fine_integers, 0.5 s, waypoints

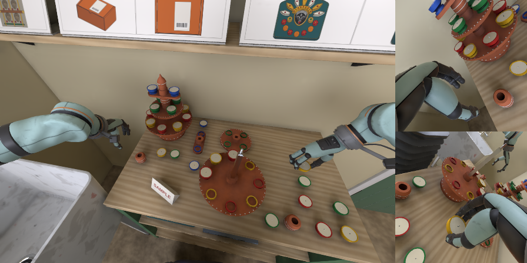R 440 -295 882, 0 -1 -100, 0 100 -1, 32, tips 12 16 104, 18 60 105, 3 61 105. L 512 286 884, 0 0 -100, -100 -1 0, 49, tips 13 -9 104, 18 -70 106, 3 -70 105. Base. Camera 191 5 1290, 67 5 -74, 6 -100 -1
43980,-29530,88155,-32,-31382,154,3178,1220,1634,10444,1825,6020,10549,307,6123,10514,51245,28601,88409,-22246,22116,-1,4860,1264,-863,10436,1788,-6981,10555,311,-6984,10517,0,0,0

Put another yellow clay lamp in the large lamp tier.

44743,-17759,89099,-23,-31390,6,1675,1262,2786,10254,1782,5384,10428,331,5782,10435,51259,28637,88393,-22247,22124,-18,4837,1279,-820,10433,1782,-6914,10553,317,-6924,10514,5,6,1
